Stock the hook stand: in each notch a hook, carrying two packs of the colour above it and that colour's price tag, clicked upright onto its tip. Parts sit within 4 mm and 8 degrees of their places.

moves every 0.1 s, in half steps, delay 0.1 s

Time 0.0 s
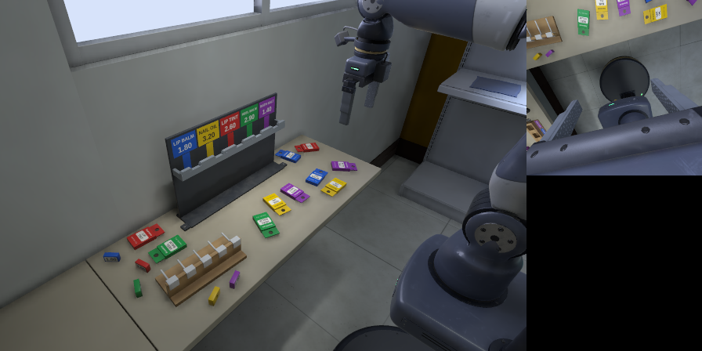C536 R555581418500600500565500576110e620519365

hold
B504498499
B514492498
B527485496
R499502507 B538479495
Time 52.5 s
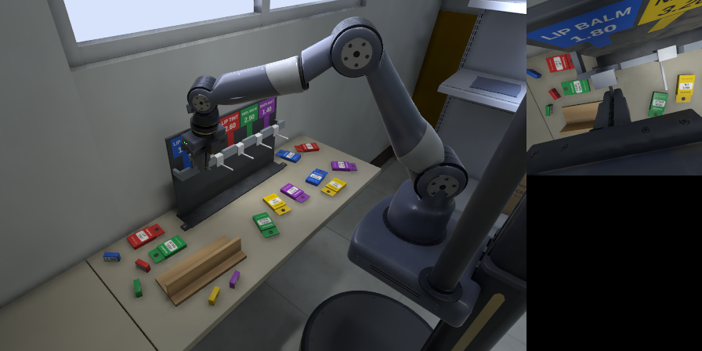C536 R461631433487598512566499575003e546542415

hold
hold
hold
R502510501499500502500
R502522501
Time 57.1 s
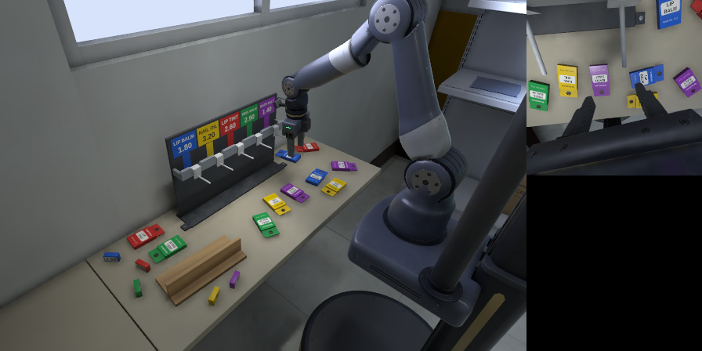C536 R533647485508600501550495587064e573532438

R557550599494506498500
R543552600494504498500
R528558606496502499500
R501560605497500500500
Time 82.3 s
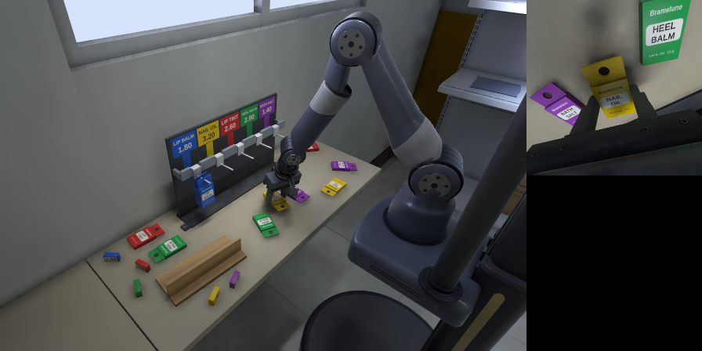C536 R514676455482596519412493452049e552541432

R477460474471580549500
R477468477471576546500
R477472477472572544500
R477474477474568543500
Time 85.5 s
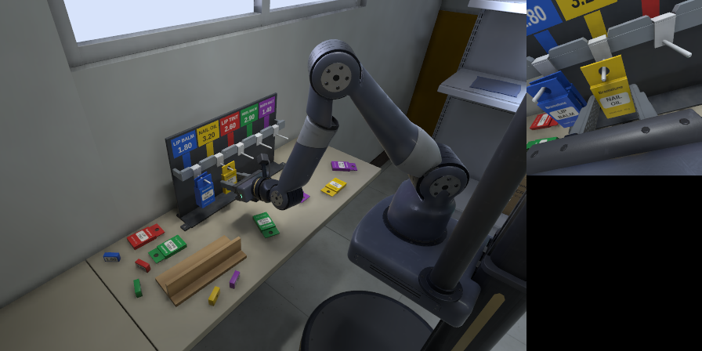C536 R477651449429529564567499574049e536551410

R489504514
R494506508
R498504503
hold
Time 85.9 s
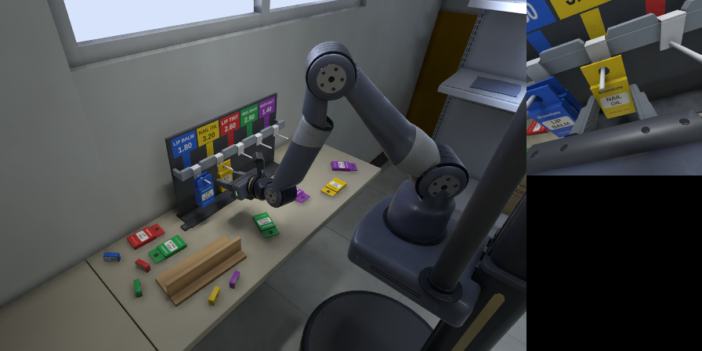C536 R473653452429530564567499574049e535553413

hold
hold
R502498501500500500515
hold
hold
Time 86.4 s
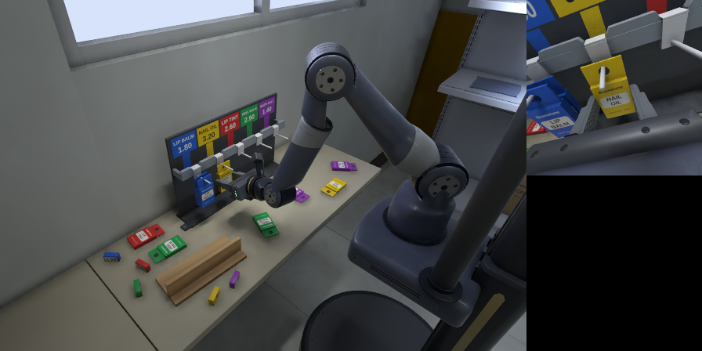C536 R473653452429530564567499574053e535553413

hold
hold
hold
R509498495
R518498487
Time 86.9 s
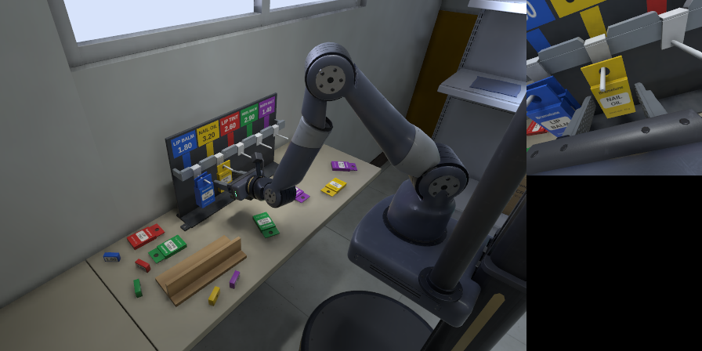C536 R473653452429530564567499574064e535553413

R535498479500498497500
R553498478499494489500
R572500486497488478500
R593504502494478462500
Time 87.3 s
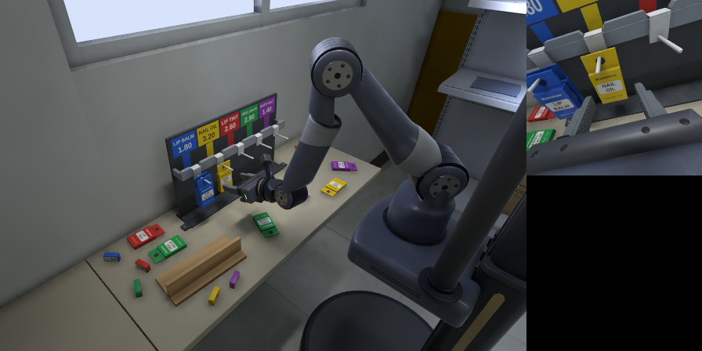C536 R482653447429534562564496576064e537550410

R606508518495472452500
R608508527496472451500
R606510533497470449500
R607510539497470449500
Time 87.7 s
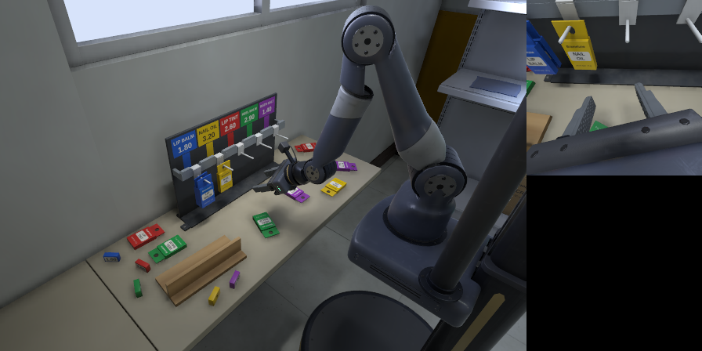C536 R504655451435560546543479588064e553537419

R607512542500468449500
R606512543503468448500
R606514546504466447500
R602514545505464445500
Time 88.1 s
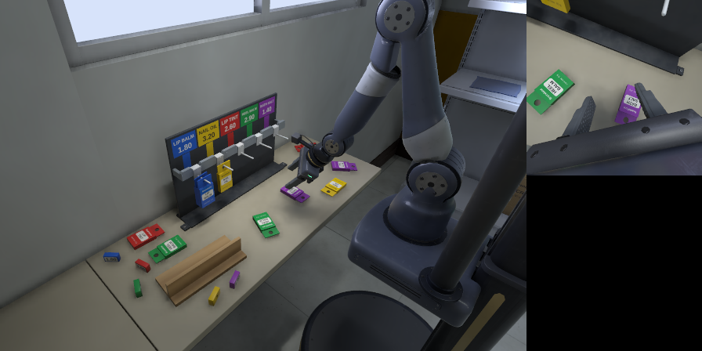C536 R528657460453582532510469594064e572528428

R598516547506460444500
R597518549506458441500
R597518552504458437500
R590520551505458435500
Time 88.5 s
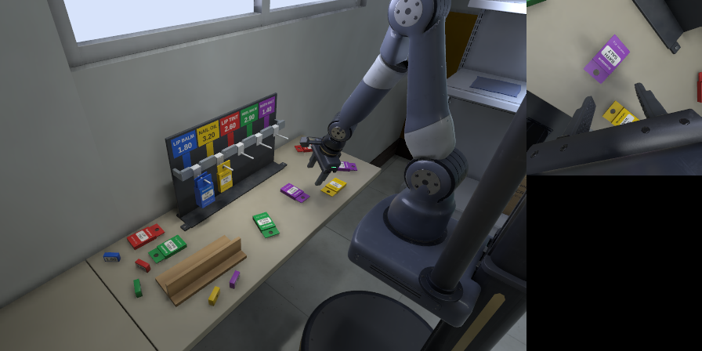C536 R549662469483595526466470589064e580527432

R582524548504458437500
R575530544503462438500
R559534534503468448500
R534534522503478467500
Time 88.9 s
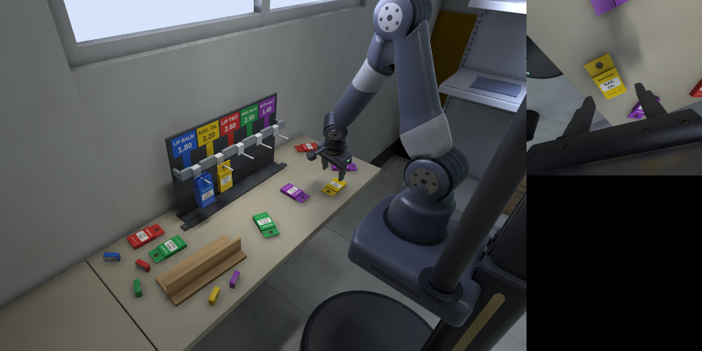C536 R567667479520594528432492573064e576531441

R517528511502488481500
R506518502
R501510498
R501504498500500500500
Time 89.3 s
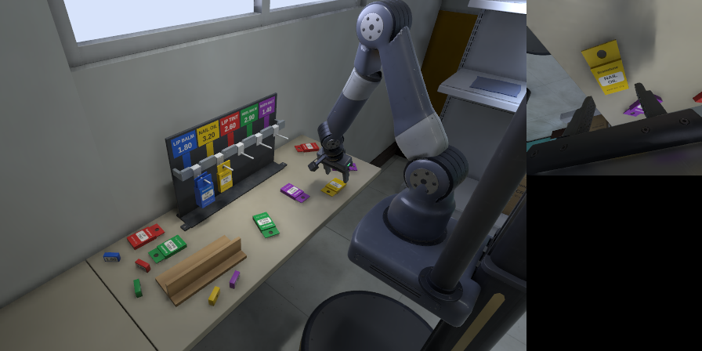C536 R571672481528591531426500567064e569537447

R500500500
hold
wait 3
R500500497
hold
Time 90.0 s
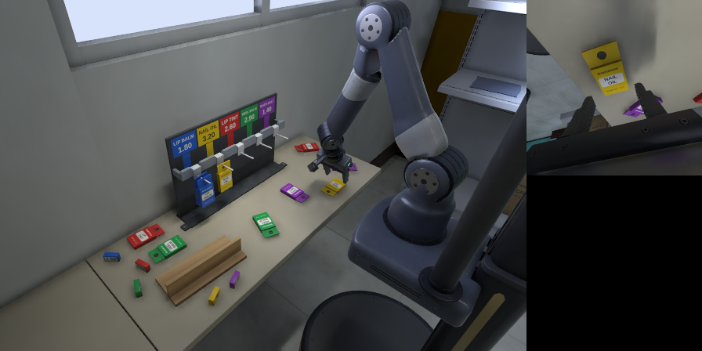C536 R570673481529591531426500567064e569538447

hold
hold
R501516498
R501532498
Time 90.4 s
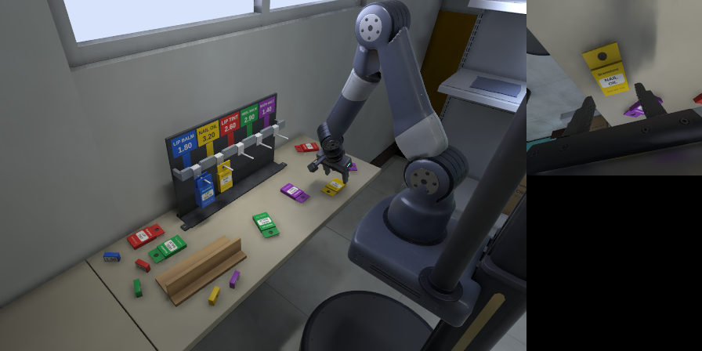C536 R570673481528591531426500567064e569538447

R501540498500498500500
R501540498
R500528500
R500514500
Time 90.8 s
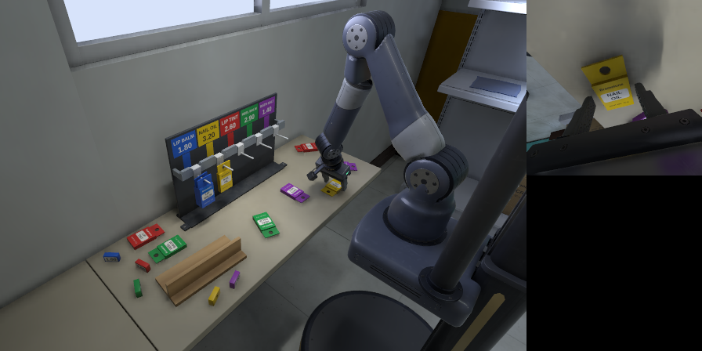C536 R570682481529591531425501567064e563544453

hold
R501502498
hold
hold
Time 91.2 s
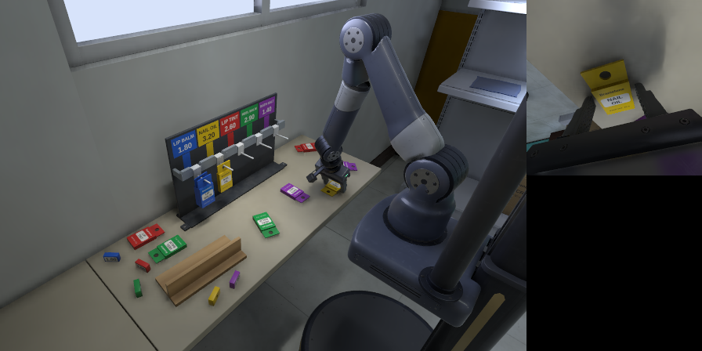C536 R570683481528591531425501567064e562546454

R502498501500500500483
hold
hold
hold
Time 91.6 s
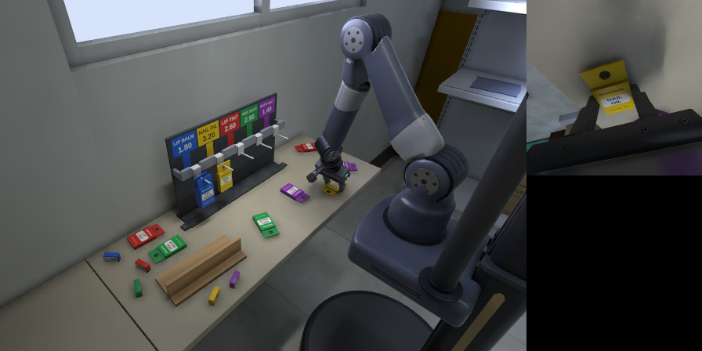C536 R570683481528591531425501567049e562546454

R501496498
R500480497499502502500
R493460492499506507496
R470446476499522527500
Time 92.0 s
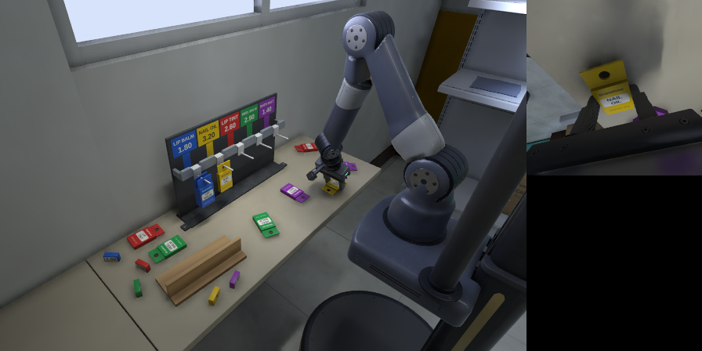C536 R570680480528591530426500567049e563544453

R444442458497538549500
R425448446494548562500
R415456440492552568500
R406462438494554569500
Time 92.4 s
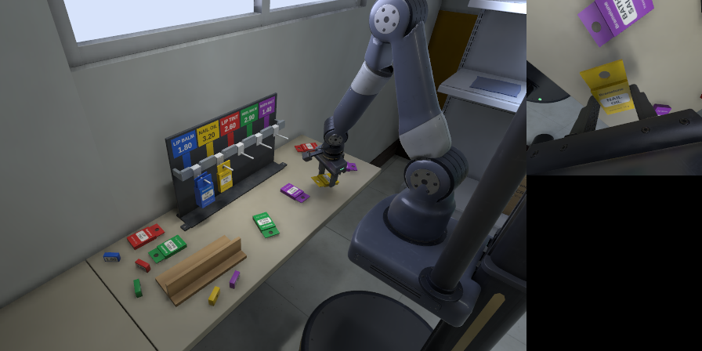C536 R557668471501597524454479586049e574532440

R402466437495552567500
R402470437493548563500
R405476440494542556500
R402478440496538553500
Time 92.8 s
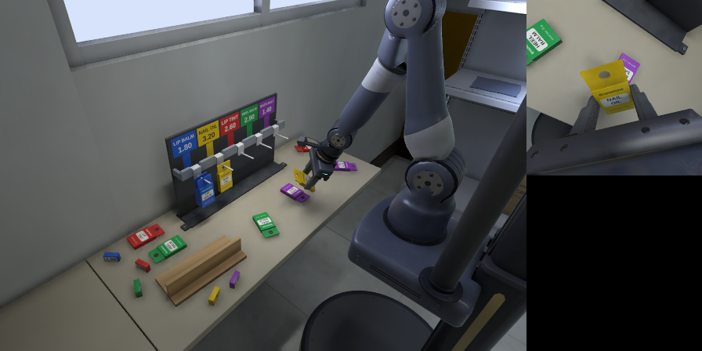C536 R536661459464590526501472596048e577527430

R399476440497536552500
R398476445498534547500
R396476448501534547500
R398478455502532545500
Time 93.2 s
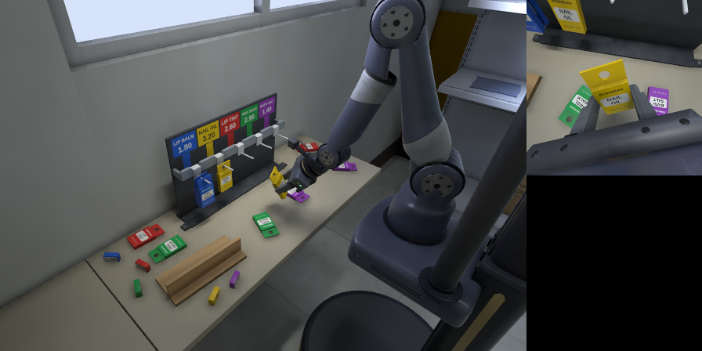C536 R515656447444573539536480591048e566529421

R397480462502532545500
R405482475502530542500
R412486486503528538500
R435492502501518524500
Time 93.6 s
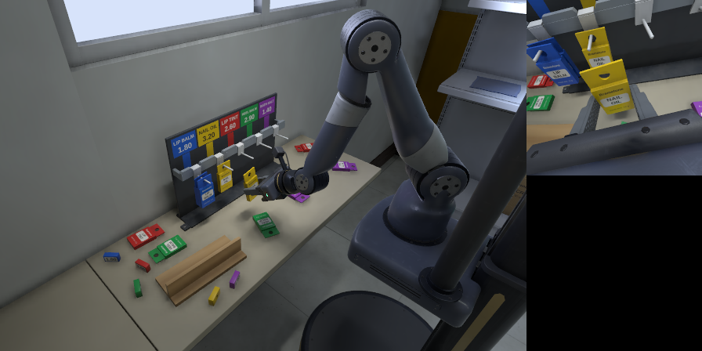C536 R493651440434552555561494579048e551537409

R456496511500510513500
R477498513501504506500
R492500507
hold
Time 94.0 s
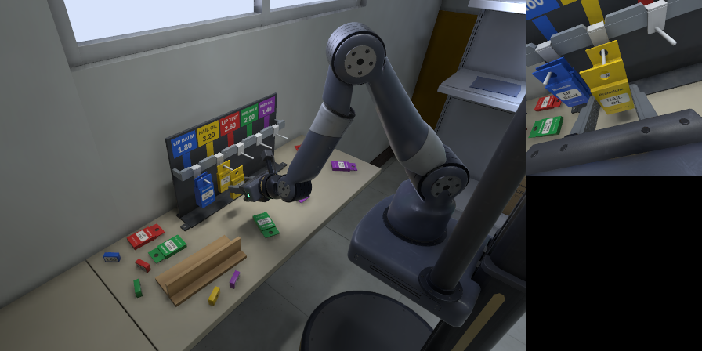C536 R484651442434545560567499574048e544543407

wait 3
R502498501
R503498502
hold
hold
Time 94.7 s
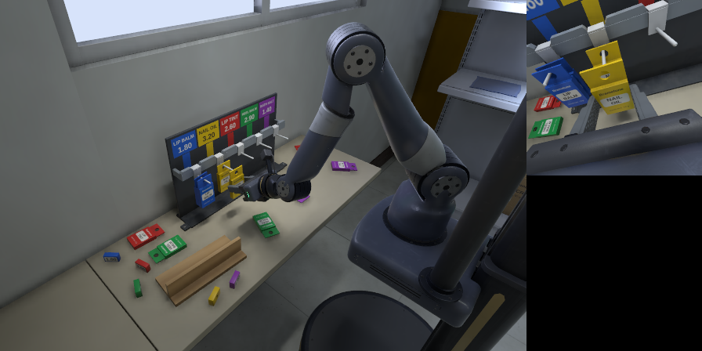C536 R484651442434545560567499574048e544543407

hold
R497498508
R490498513
R488500516
R485500516
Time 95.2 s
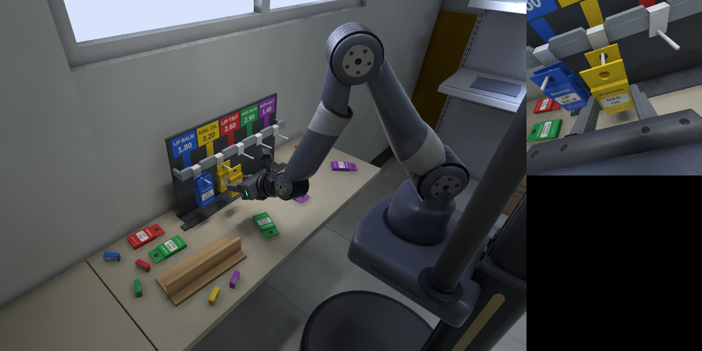C536 R482651444434545560567499574048e544543408

R482500519
R482500519
R486502514
R490502513
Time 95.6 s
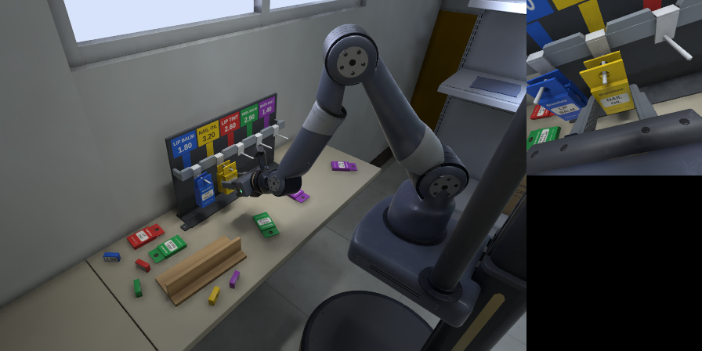C536 R478651448434545560567499574048e543544411

R494502508
R499504504
R502502501
hold
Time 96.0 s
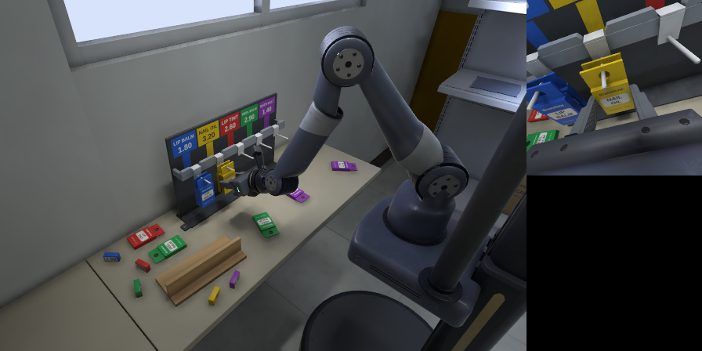C536 R477653449434545560567499574048e542546412

hold
hold
R502498501500500500515
hold
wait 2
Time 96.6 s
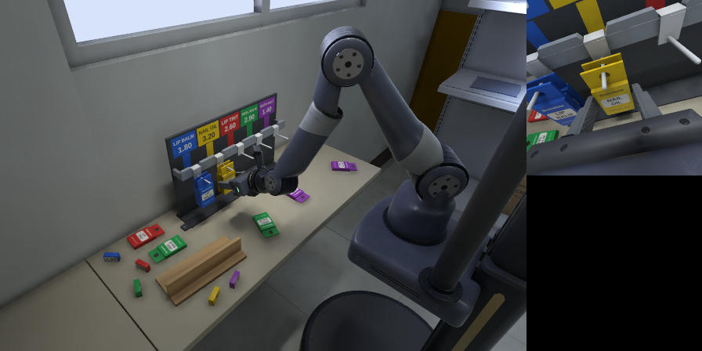C536 R476652449434545560567499574060e542546412

R509500495
R518500487
R535498479498500499500
R554496474497498495500
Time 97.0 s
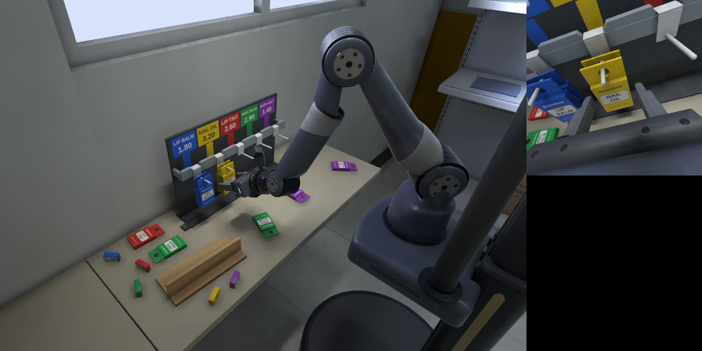C536 R478653447434545560567499574063e542545411

R576498489494494485500
R596502518490490474500
R605504548486490466500
R602506571485492465500
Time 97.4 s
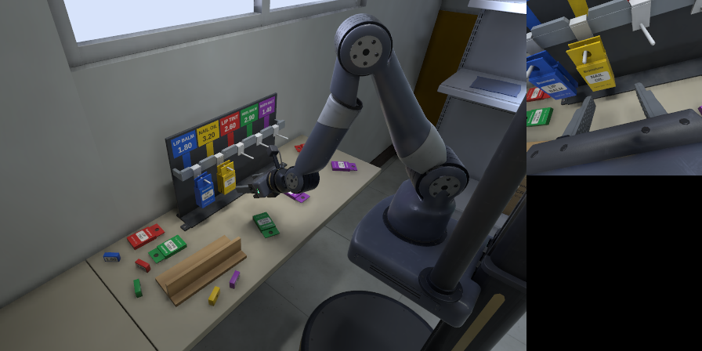C536 R493653446437555555564495577063e550538412

R591508582485492465500
R583508592483490466500
R579508596484490469500
R574510600486488469500
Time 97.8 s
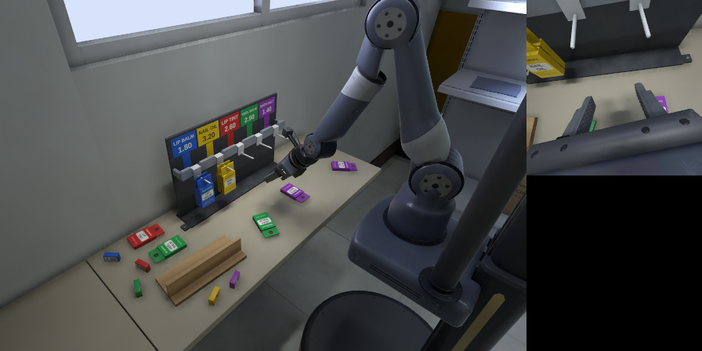C536 R513654463451576543556489582063e567530426

R567510602488484470500
R563512604488480470500
R563516607488476470500
R562516608488472467500
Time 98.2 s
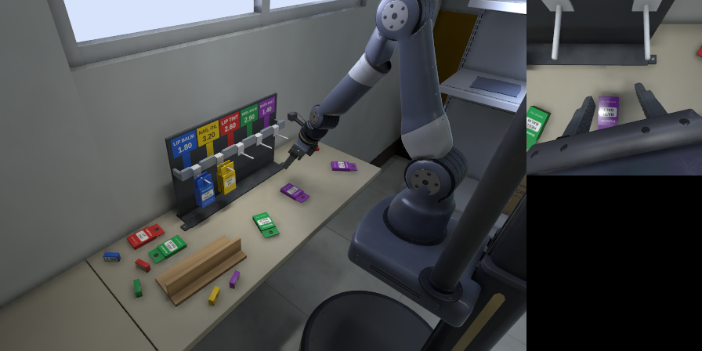C536 R527656484465589529542487590063e576530438

R555514608489470466500
R550514604491468467500
R548516607492468465500
R547518609490468464500
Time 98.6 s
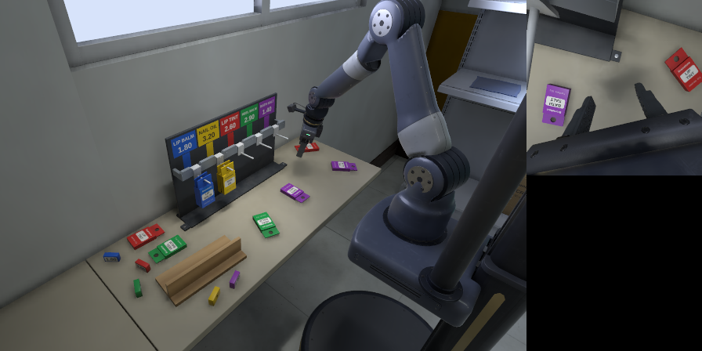C536 R539660508483597515517488598063e577538454

R542520608490468464500
R537522604492470465500
R533526600493474467500
R527530591496478469500
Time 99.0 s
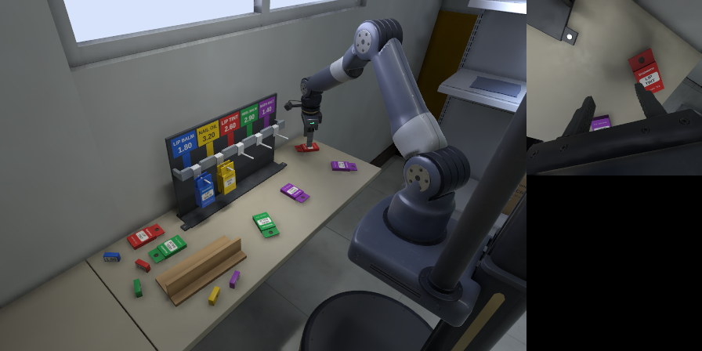C536 R549664532507600506490495599063e574553470

R521532570499484476500
R509530543498490486500
R504522521501496493500
R501514508
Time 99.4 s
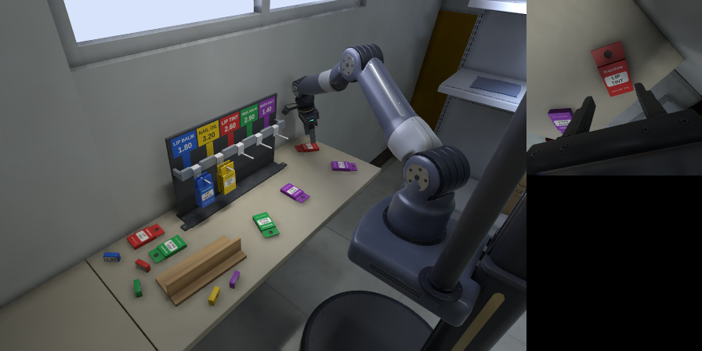C536 R553671548524597505477501597063e571570480

R499508502
R498502499
hold
hold
